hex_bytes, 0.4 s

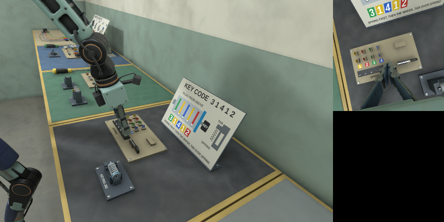R -103 394 555, 24 96 13, 51 -1 -86, 2. Camera 437, 4 49 87, 100 -9 0

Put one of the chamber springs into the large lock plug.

766996634800800800FFF
